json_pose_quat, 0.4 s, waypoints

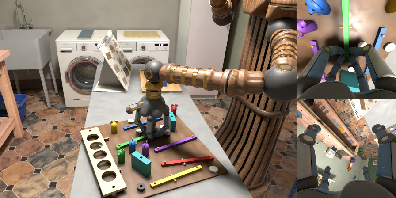R 774 -204 614, 57 3 -82, -1 100 3, 195, tips 0 -110 179, 109 0 179, 0 109 179, -109 0 179. L 667 300 23, 1 -1 -100, 89 -45 1, 21, tips 0 21 177, 20 -2 176, 2 -20 176, -20 1 176. Base. Camera 897 1077 611, -23 -85 -46, -97 25 3
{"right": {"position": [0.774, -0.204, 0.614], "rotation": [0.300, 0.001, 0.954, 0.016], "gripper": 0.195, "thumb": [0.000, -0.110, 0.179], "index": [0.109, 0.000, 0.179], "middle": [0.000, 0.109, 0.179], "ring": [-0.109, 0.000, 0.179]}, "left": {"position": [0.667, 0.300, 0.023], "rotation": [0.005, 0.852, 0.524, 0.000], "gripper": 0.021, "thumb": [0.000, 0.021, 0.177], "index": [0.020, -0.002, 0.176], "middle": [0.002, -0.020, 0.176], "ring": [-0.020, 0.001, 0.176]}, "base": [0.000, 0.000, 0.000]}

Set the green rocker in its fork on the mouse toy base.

{"left": {"position": [0.667, 0.299, 0.041], "rotation": [0.002, 0.850, 0.526, -0.002], "gripper": 0.006, "thumb": [0.000, 0.015, 0.174], "index": [0.012, 0.001, 0.172], "middle": [-0.001, -0.012, 0.173], "ring": [-0.011, -0.001, 0.172]}}
